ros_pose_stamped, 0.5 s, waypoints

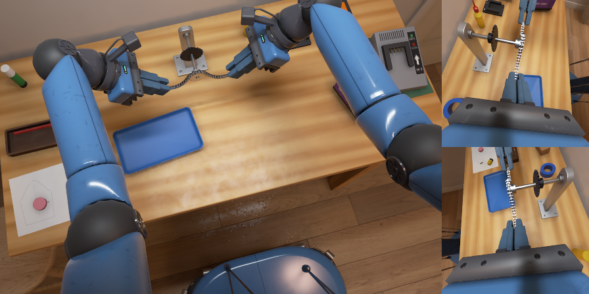R 629 -7 142, 0 66 -75, 100 0 0, 6. L 630 155 143, 0 -67 -74, -100 0 0, 6. Camera 258 114 851, 28 -7 -96, -25 -97 -1
right_pose: {position: {x: 0.6291, y: -0.0073, z: 0.1422}, orientation: {x: -0.661, y: -0.661, z: -0.249, w: 0.253}}
right_gripper: {position: 0.0063}
left_pose: {position: {x: 0.6302, y: 0.1546, z: 0.1430}, orientation: {x: 0.660, y: -0.661, z: 0.252, w: 0.253}}
left_gripper: {position: 0.0063}

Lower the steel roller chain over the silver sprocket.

right_pose: {position: {x: 0.6298, y: 0.0251, z: 0.1061}, orientation: {x: -0.639, y: -0.641, z: -0.301, w: 0.300}}
right_gripper: {position: 0.0003}
left_pose: {position: {x: 0.6311, y: 0.1242, z: 0.1091}, orientation: {x: 0.640, y: -0.639, z: 0.302, w: 0.302}}
left_gripper: {position: 0.0000}
